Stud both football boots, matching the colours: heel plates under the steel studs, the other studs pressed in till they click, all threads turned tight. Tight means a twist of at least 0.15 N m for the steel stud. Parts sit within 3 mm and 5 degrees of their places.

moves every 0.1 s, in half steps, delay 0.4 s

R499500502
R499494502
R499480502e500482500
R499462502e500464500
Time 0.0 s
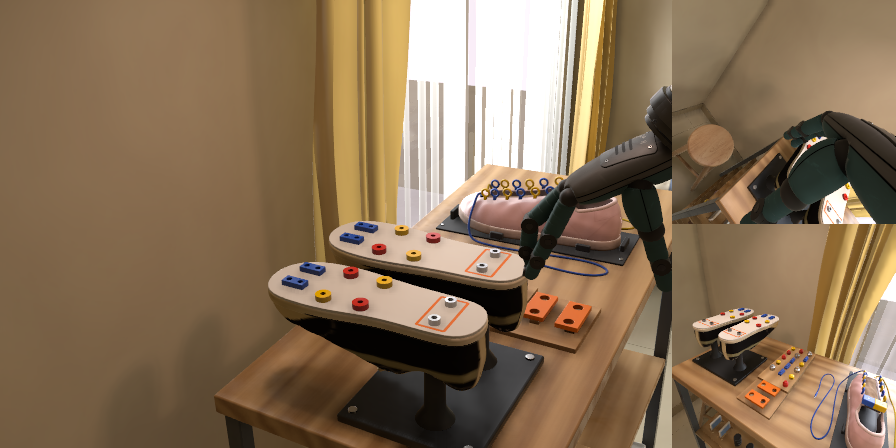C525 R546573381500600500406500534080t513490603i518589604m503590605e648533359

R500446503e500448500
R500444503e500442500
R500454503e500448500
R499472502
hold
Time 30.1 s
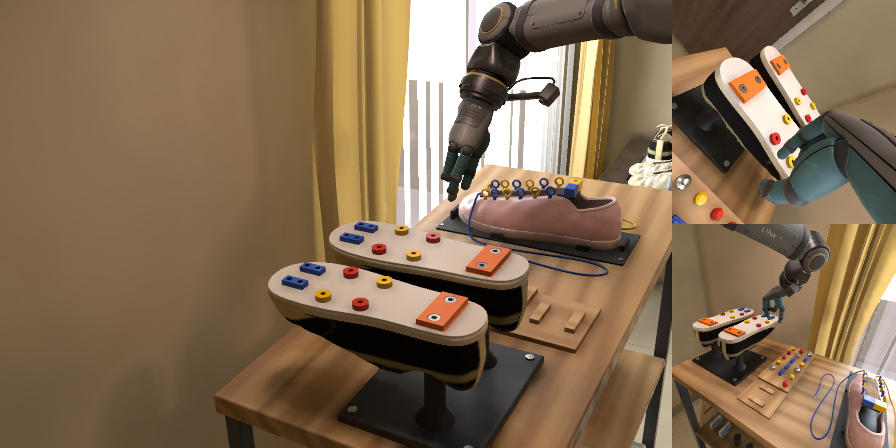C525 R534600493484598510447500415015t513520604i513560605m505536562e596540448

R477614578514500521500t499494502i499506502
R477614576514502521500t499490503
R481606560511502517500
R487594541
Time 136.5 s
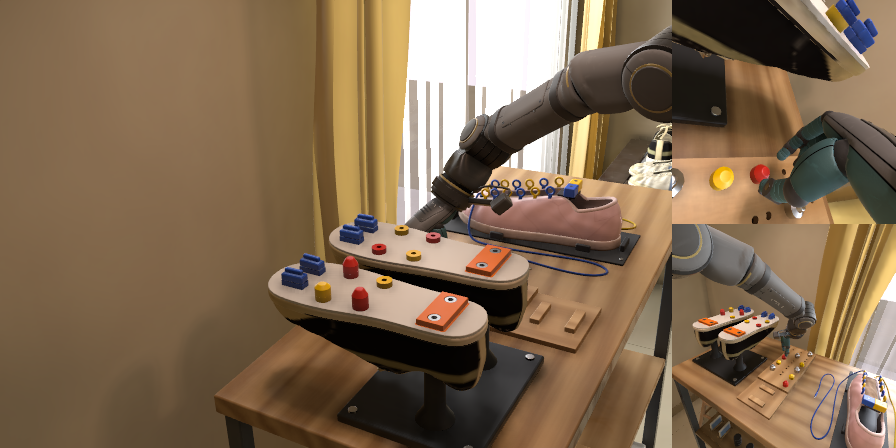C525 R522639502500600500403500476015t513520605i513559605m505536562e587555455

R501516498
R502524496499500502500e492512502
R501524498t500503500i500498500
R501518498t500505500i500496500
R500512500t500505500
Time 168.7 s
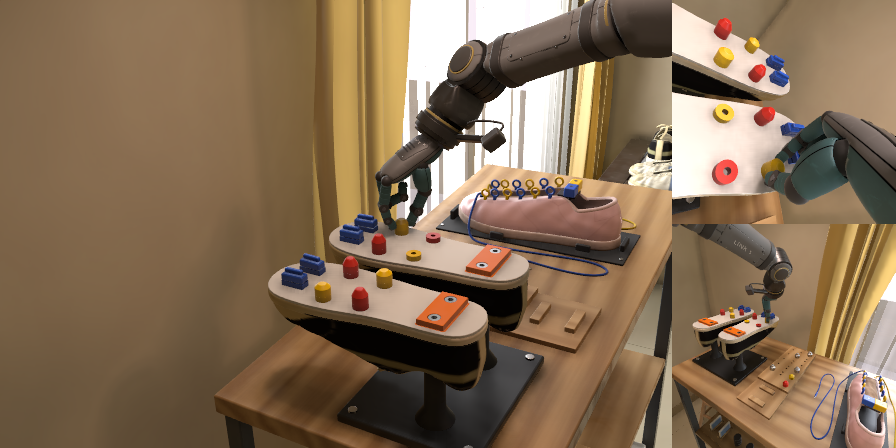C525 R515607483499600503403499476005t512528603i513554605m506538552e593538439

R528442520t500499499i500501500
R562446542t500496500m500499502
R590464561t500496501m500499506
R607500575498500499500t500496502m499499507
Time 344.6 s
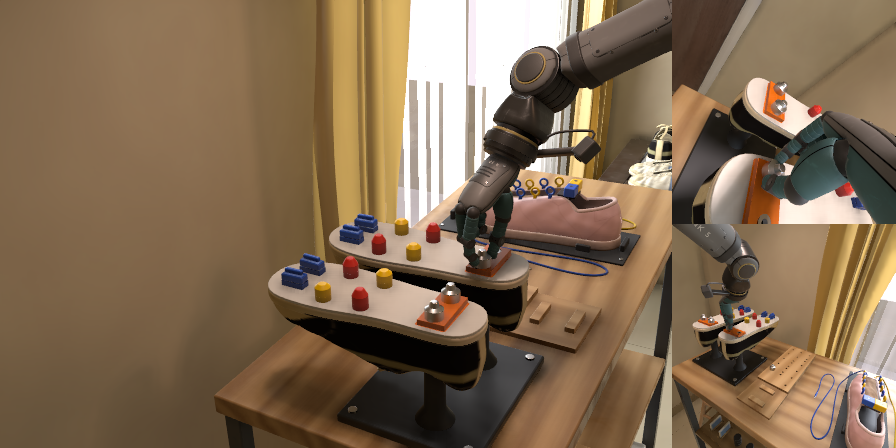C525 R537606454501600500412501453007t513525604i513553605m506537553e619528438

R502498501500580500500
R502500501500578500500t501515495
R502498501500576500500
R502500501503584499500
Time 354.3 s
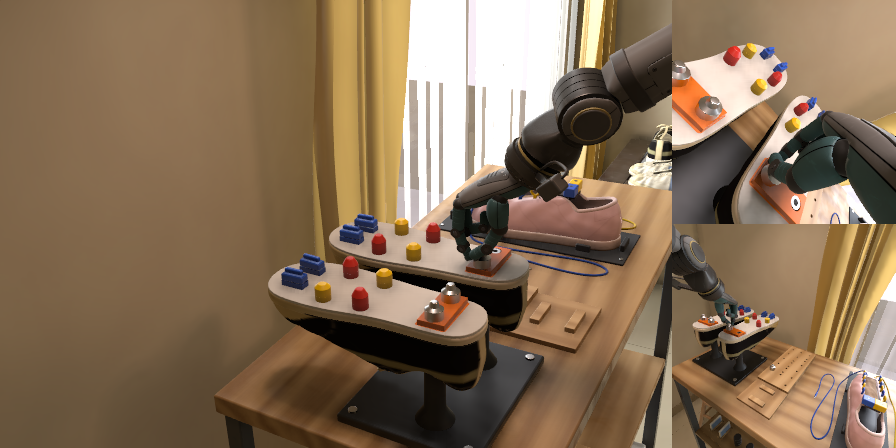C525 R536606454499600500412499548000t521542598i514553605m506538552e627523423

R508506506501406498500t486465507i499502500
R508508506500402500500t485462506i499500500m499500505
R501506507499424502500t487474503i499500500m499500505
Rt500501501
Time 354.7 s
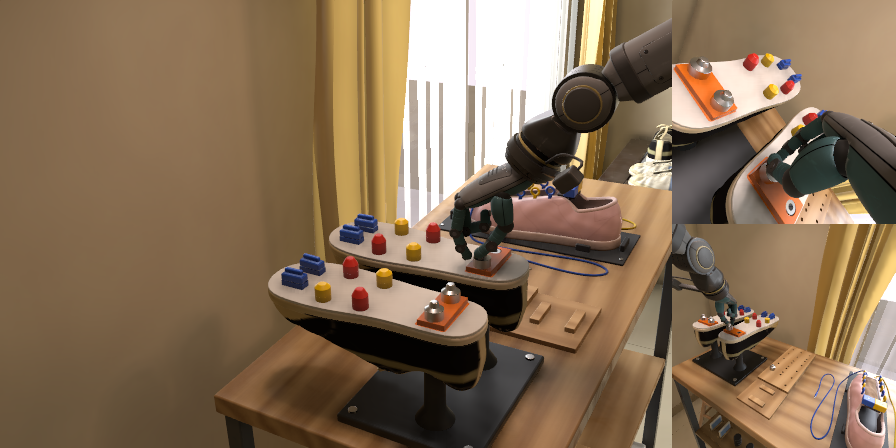C525 R536606454501600500404501527000t521540597i514558605m506537554e628523424

Rt504512501m500500502
Rt505513500m500500502
R500500500500498500500m500500501
Rt502504500
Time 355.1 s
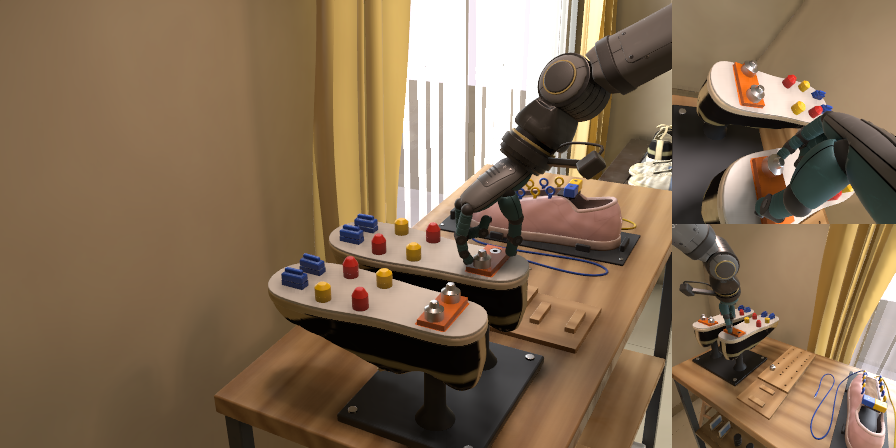C525 R537606455501600500402501481031t507505604i513560606m505536560e625524430

Rt501502500
hold
hold
hold
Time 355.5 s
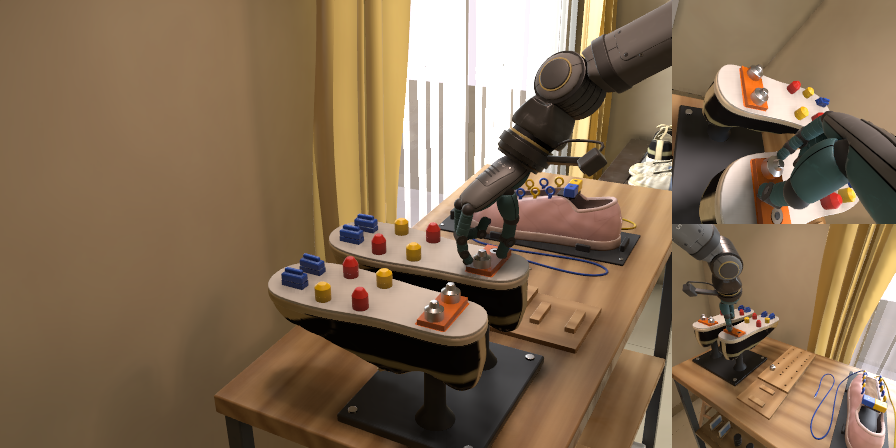C525 R537606455501600500403501477018t512517605i513560606m505536562e624525431

R499500502
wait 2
R498500499
R496500498t500503500i500496500
Rt500506500i500494500
Ri500494500
Rt500505500i500494500
Rt500501500i500498500
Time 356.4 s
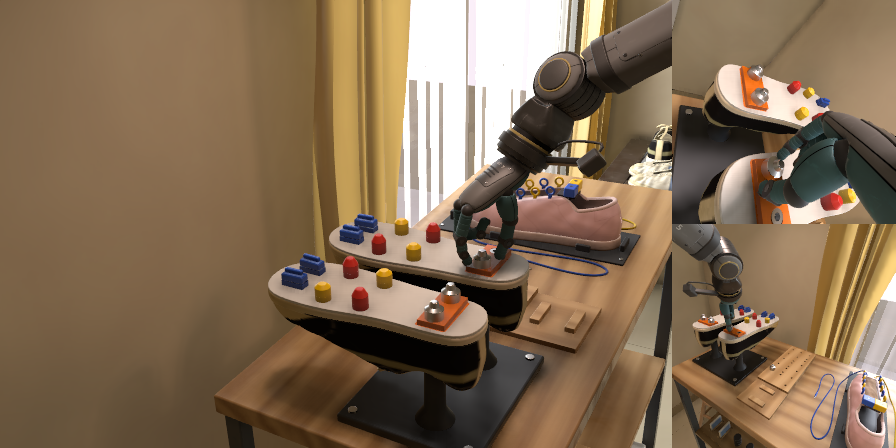C525 R537606455501600500403501477016t512519605i513560606m505536562e624525431

Rt502517495i503483494m500500499
Rt504532485i506469484m500500497
Rt506541475i509461473
Ri508462475m500500497
Rt506540475i508461474m500500497
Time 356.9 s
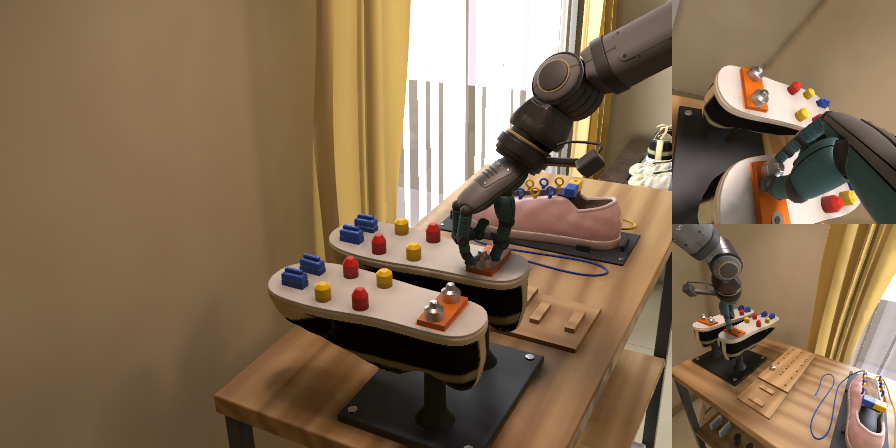C525 R537606454501600500403501476007t513525605i513553606m505536562e623525431

hold
Rt507540476m500500497
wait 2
R499498502500516500500m500500498
R499498502499530502500
R499498502499530502500
Ri508461474m500501498
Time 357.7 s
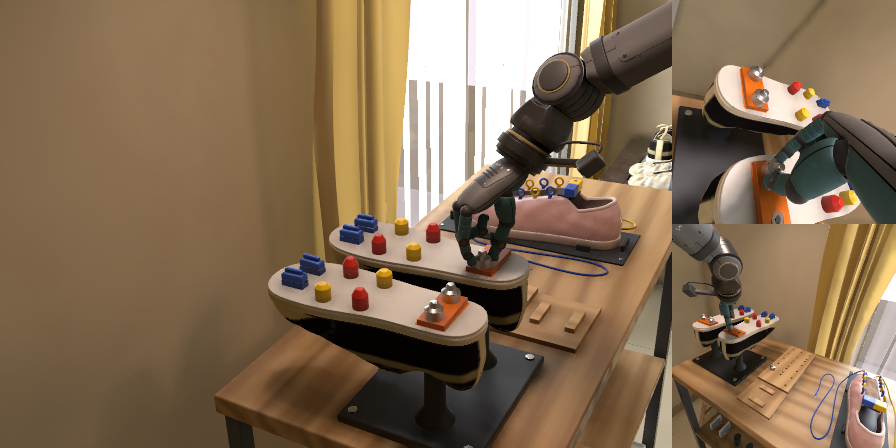C525 R537607454500600500403501476006t512526604i513553605m505536556e623525431

hold
hold
hold
R499498502501516498500
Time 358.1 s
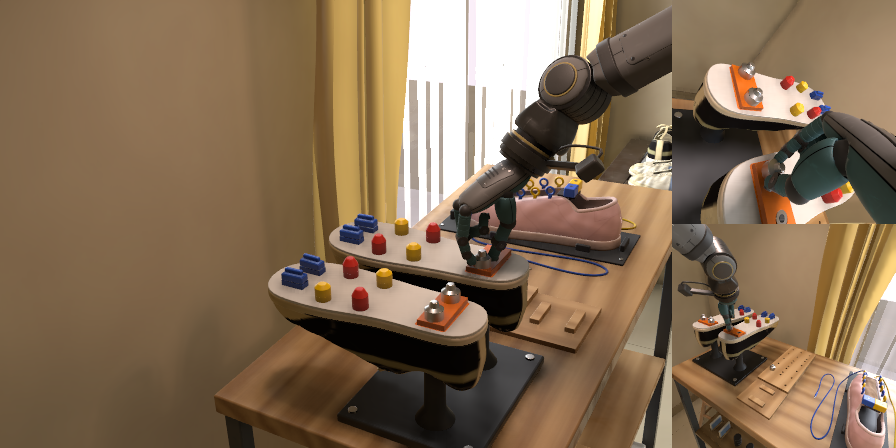C525 R537607454500600500401500488006t510526604i514553605m505536554e625524429

R499498502501530498500t510540475
R499498502500532500500
hold
hold
Rt513540475
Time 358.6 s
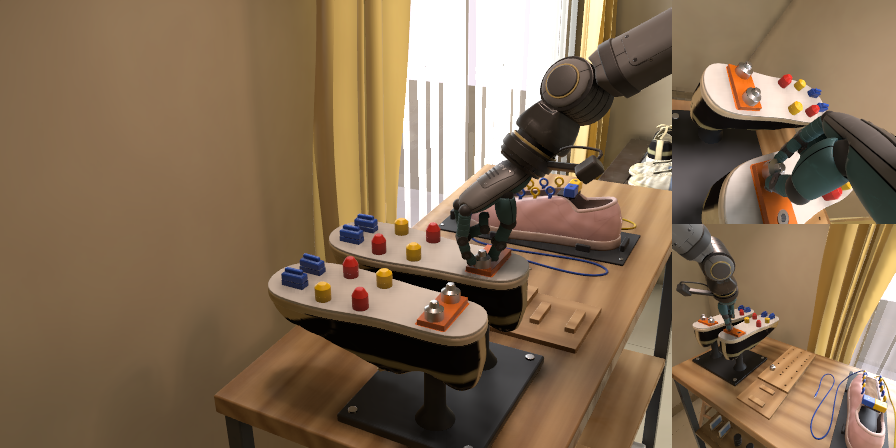C525 R537607454500600500400500491006t510526604i514553605m505537553e625524429

hold
hold
R501498503501516498500
R499498502500530500500
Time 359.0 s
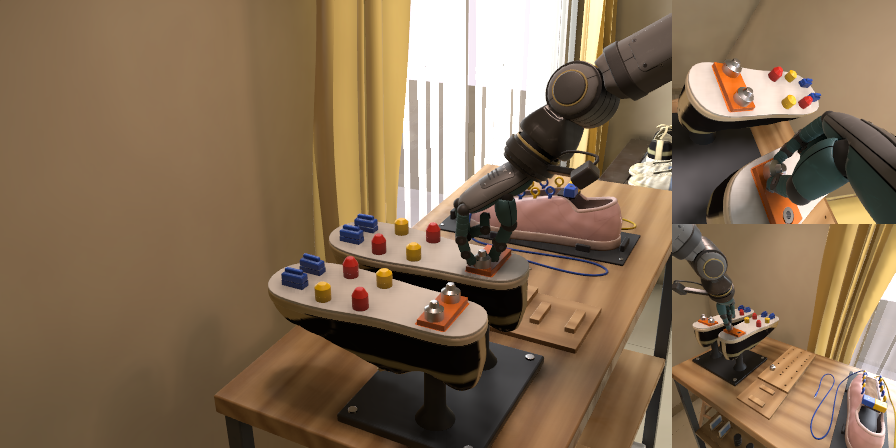C525 R537607454500600500400500505006t508527604i514553605m505537553e626524427

R499498502500530500500
hold
R500498504t515540475i508462475
R500498504500504500500
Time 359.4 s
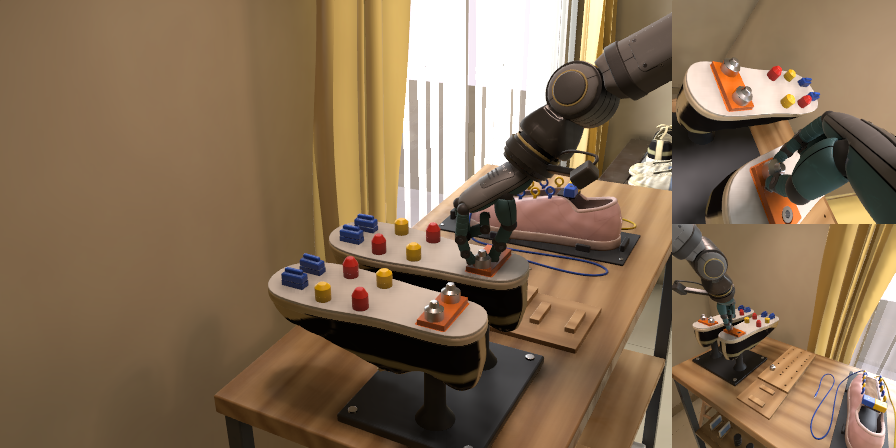C525 R537607454500600500400500506006t509526604i514553605m505537553e626524427

hold
hold
Rt516540474
hold
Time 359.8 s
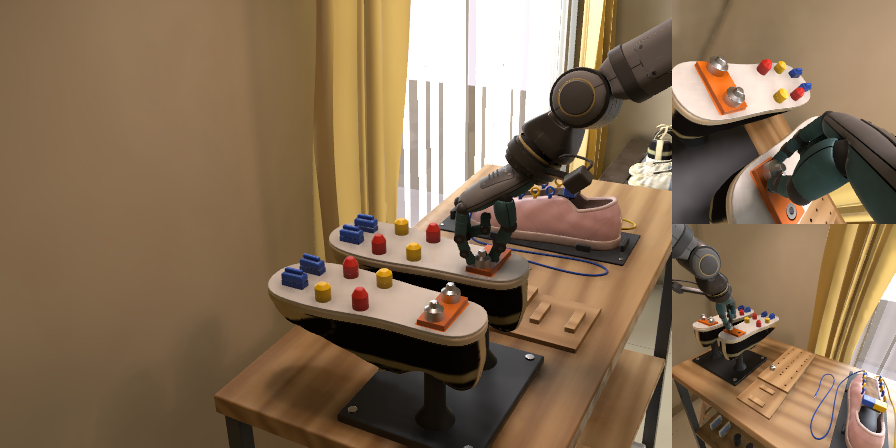C525 R537607454500600500402500519005t507527604i514552605m505537553e627523426

R500498504501508498500
R500500504501520498500
R500498504501526498500t517540474i509462475
R500498504500522500500
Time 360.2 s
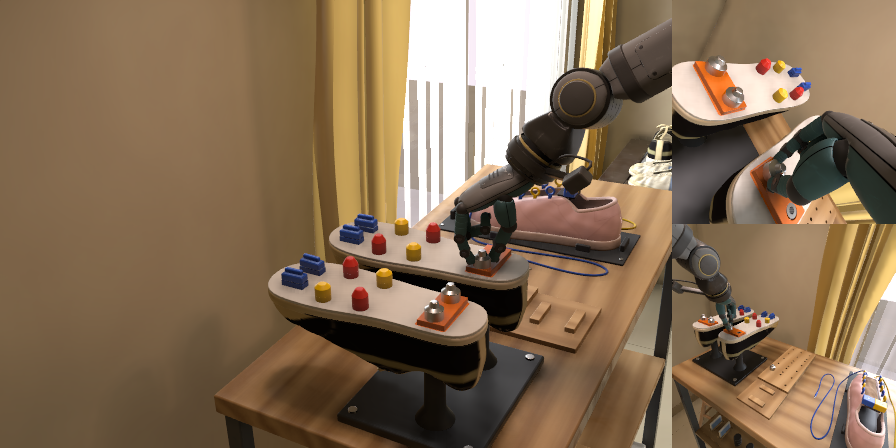C525 R537607454500600500402500519005t508527604i514552605m505537553e627523425

hold
hold
Rt518541473i509463476
hold
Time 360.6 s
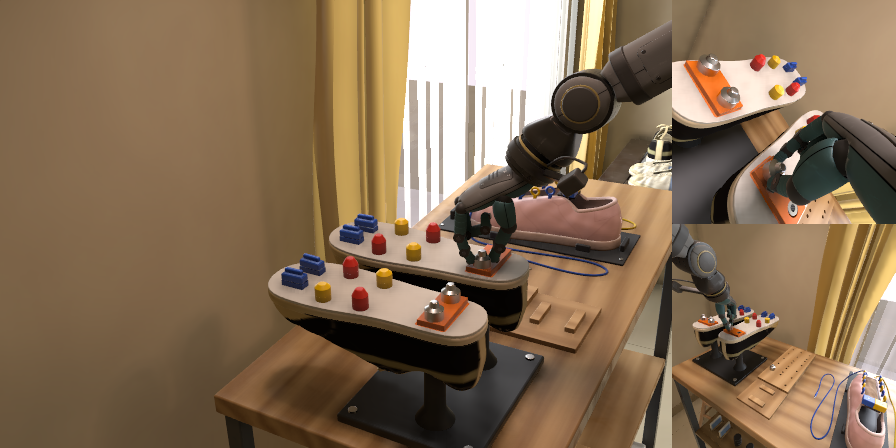C525 R537607454500600500404500528005t508527604i514552605m505537553e627523425

hold
R501498503500508500500
R501498503500514500500
R501498503500514500500
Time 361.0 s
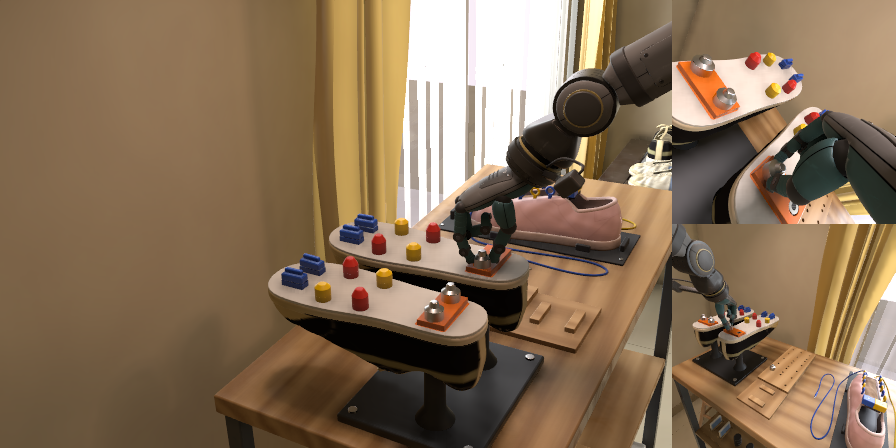C525 R537607454500600500405500531006t509526604i514552605m505537553e627523425

hold
hold
hold
hold
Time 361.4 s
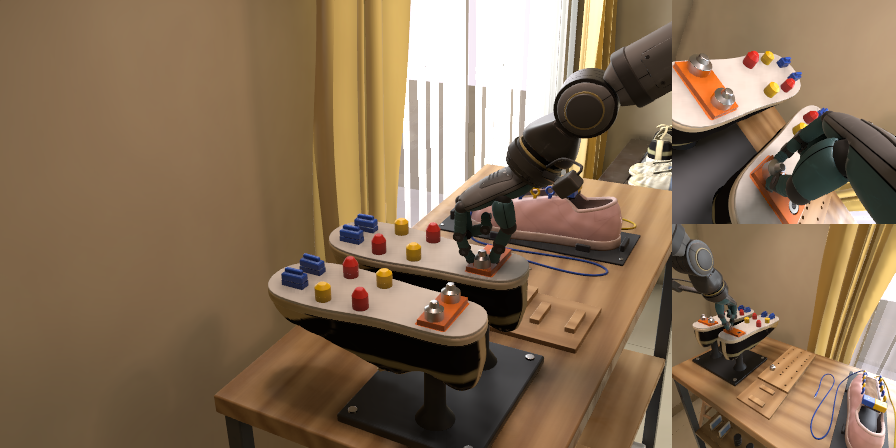C525 R537607454500600500406500534006t509526604i514552605m505537553e627523424

hold
hold
hold
R502496505
hold
